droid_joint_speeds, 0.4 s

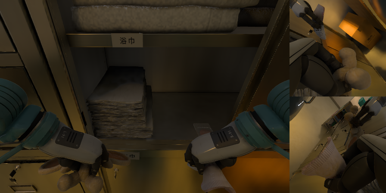R joints 63 52 -39 139 94 -82 -11, 314 -130 304, 17 1 -98, 3 100 1, 8, tips 15 22 124, 20 43 123, 4 47 125. L joints 75 56 -54 139 95 -74 -9, 315 122 303, 17 1 -99, -4 100 0, 12, tips 15 -23 124, 22 -49 125, 3 -50 126. Torso joints 398. Base. Head 0 32. Camera 131 -1 615, 85 0 -52, 0 -100 0

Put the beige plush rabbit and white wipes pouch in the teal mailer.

[-0.01, 0.01, 0.00, 0.00, 0.00, 0.00, -0.01, 1.00, 0.001, 0.003, 0.000, 0.000, 0.000, 0.000, 0.001, -0.004, 0.001, 0.00, -0.01, 0.00, -0.01, 0.00, 0.00, 0.00, 1.00, 0.000, 0.000, 0.000, 0.000, 0.000, 0.000, 0.000, 0.000, 0.000, 0.000, -0.067, 0.279, -0.008, 0.00, 0.00]
